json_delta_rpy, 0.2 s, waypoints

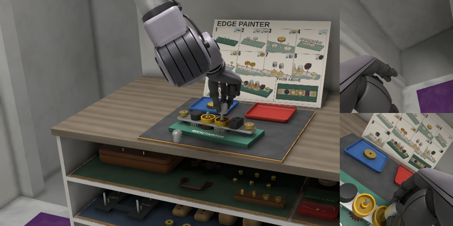R 334 -444 104, 0 0 -100, 87 -49 0, 18, tips 15 32 124, 22 65 125, 5 66 125, -12 42 56, -28 39 51. L 592 425 230, 0 0 -100, -100 0 0, 96, tips 15 12 123, 26 -105 124, 5 -106 125, -16 -106 122, -40 -102 103. Base. Camera -985 -478 599, 92 13 -36, 11 -99 -7

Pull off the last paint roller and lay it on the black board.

{"right": {"position": {"x": -14.4, "y": -26.3, "z": 8.8}, "grip": 0.03, "thumb": {"thumb_x": 3.6, "thumb_y": 27.6, "thumb_z": -11.2}, "index": {"index_x": -1.0, "index_y": -14.7, "index_z": -5.1}, "middle": {"middle_x": 0.0, "middle_y": -15.1, "middle_z": -6.2}, "ring": {"ring_x": 0.1, "ring_y": 0.7, "ring_z": -0.2}, "little": {"little_x": 0.4, "little_y": -0.5, "little_z": 0.4}}, "left": {"position": {"x": -0.1, "y": -0.2, "z": -0.1}}, "base": {"forward": 0.0, "left": 0.1, "turn_left": 0.0}}
